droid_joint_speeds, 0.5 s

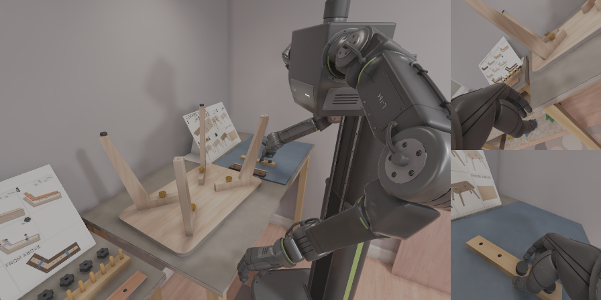R joints -48 8 16 105 -32 -59 139, 117 -468 35, 38 -21 -90, -48 -88 0, 21, tips 13 16 104, 13 63 105, 5 37 62, -8 34 56, -18 33 50. L joints 27 69 -101 105 -56 -38 125, 301 283 61, 19 -5 -98, -93 29 -20, 13, tips 13 -27 104, 17 -52 106, 3 -52 105, -11 -52 102, -23 -54 92. Torso joints 897. Base. Camera 394 726 605, -6 -92 -39, -100 7 -1

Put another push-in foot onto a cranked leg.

[0.00, 0.00, 0.00, 0.00, 0.00, 0.00, 0.00, 0.83, 0.000, 0.012, 0.000, 0.001, -0.014, 0.000, 0.000, 0.000, 0.000, 0.000, 0.000, 0.000, 0.000, 0.000, 0.000, 0.00, 0.00, 0.00, 0.00, 0.00, 0.00, 0.00, 0.84, 0.000, 0.000, 0.000, 0.000, 0.000, 0.000, 0.000, 0.000, 0.000, 0.000, 0.000, 0.000, 0.000, 0.000, 0.000, 0.000, 0.000, 0.000, 0.000]
